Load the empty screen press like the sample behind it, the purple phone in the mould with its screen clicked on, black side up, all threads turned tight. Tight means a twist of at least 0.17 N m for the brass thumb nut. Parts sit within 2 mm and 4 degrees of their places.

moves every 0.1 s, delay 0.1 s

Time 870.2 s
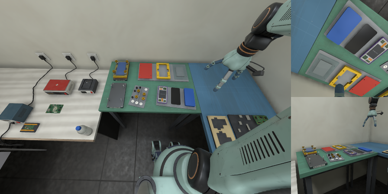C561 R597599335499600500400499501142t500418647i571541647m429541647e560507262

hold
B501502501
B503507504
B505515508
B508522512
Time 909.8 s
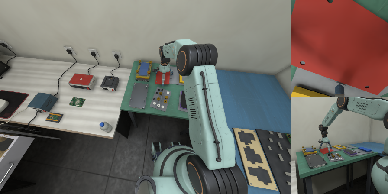C561 R539667392510599498518500598142t500416646i572542646m428542646e542559319

R508500505
R508500504
R507500504
R507500505
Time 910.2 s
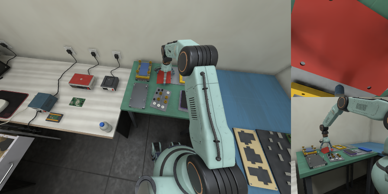C561 R543667394510599498518500598142t500416646i572542646m428542646e544561320

R507500504
R502500501
R496500498i499499501
hold
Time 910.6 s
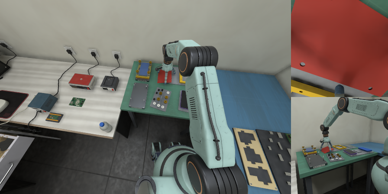C561 R544667395510599498518500598142t500416646i572542646m428542646e544562320

R498500499
hold
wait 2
R500496499
R500491498
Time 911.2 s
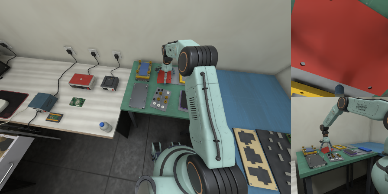C561 R544667395510599498518500598142t500416646i572542646m428542646e544561320

R499489498500500502500
R497490498500499503500
R497492499501498504500
R496496500501498506500
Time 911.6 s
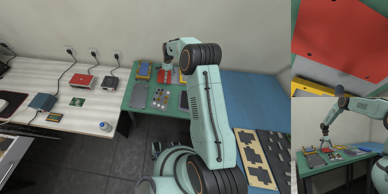C561 R543662394507600498517500599142t500417646i572541646m428542646e545557318

R496497500501498506500
R497497500501498505500
hold
hold
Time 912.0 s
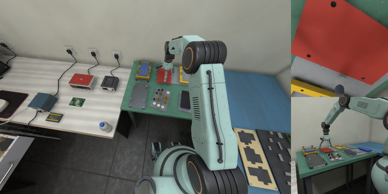C561 R541661394500600500514500599142t500417646i572541646m428542646e546556317

hold
R498504497499500498500
R497507495499500496500
R497510494500500495500
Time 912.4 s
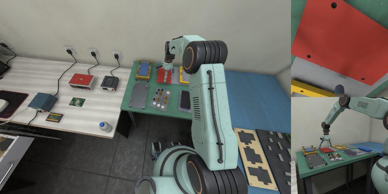C561 R541662393502600499514501599142t500417646i572541646m428542646e545556318

R498510495500500496500
R501508497
R504506499
R507503499
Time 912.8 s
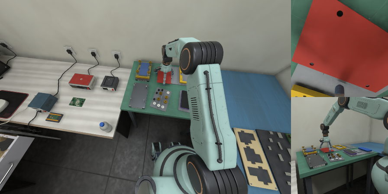C561 R541666391506600499514500599142t500417646i572541646m428542646e544557318

R508501499
R508500499
R508500499
R508500499500500501500
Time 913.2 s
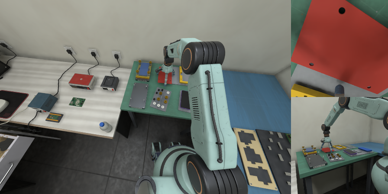C561 R544667391506600499514500599142t500417646i572541646m428542646e546556318

R506501499500500502500i500500499
R505502499500500503500
R505502500500500503500
R505502500500500503500
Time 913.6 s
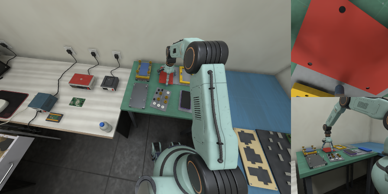C561 R546667390503600499514500599142t500417646i572541646m428542646e547556318

R504502501501500503500
R500501504
R497500506
hold
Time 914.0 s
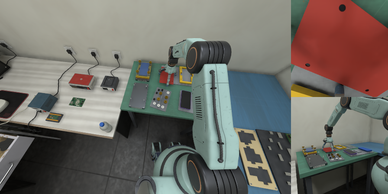C561 R547668392499600500514500599142t500417646i572541645m428542646e549557318

hold
hold
R499500501500503500500
R498500502500505500500
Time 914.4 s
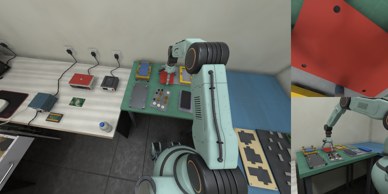C561 R547668392499600500515500599142t500417646i572541645m428542646e549557318

R499500502500504500500
hold
hold
hold
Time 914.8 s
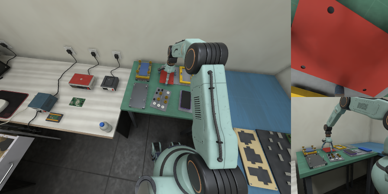C561 R546668393499600500519500598142t500417646i572541645m428542646e549558319

Rt500507501i493496501m504498501
hold
Ri494497501m505497501
Rt500504500i495497500m504497500
Rt500500501i497499501m501499501
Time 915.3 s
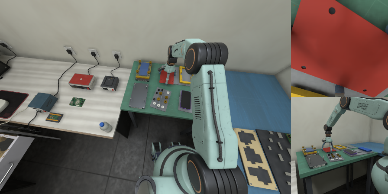C561 R546668393499600500519500598138t500423646i565537646m432539646e549558319

Rt500503501i492496502m506497502
Rt500507502i488493503m511494504
Rt500508502m512494504
hold
Ri489495503
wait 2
R500495500
R499488499
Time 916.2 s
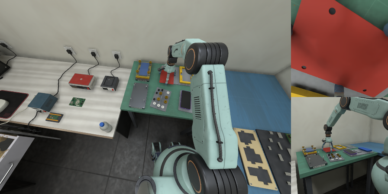C561 R546667393499600500519500598135t500424647i564536647m433538648e549557318

R495479495
R488472490
R478472482
R469476475499499500500
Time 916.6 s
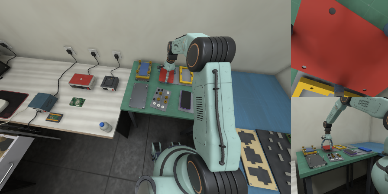C561 R543658390499600500519500598135t500424647i564536647m433538648e547551315

R464482471
R463487469
R462490468500499500500
R462493468
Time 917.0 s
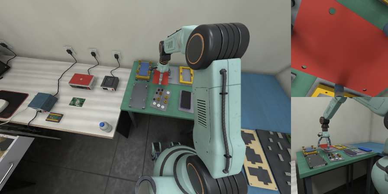C561 R525650375500600500518500598135t500424647i564536647m433538648e539537304

R462495468
R461497468
R461499468499499500500
R461500468m511496503
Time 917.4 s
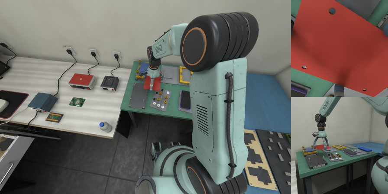C561 R508649361500600500517500599135t500424647i564536647m433538648e532531297

R461502468500499501500
R463503469
R466505471
R470508475
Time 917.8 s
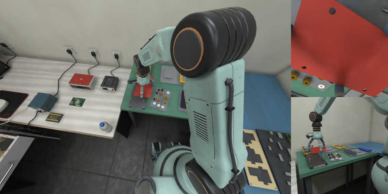C561 R492650348500600500516500599135t500424647i564536647m433538648e525528292

R478509482
R487509490
R495505496
hold
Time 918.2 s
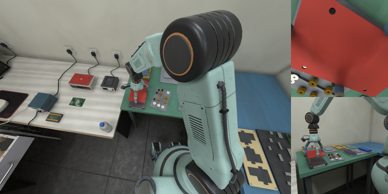C561 R485654342500600500516500599135t500424647i564536647m433538648e522529291

hold
hold
R500501499500499500500
R500503499
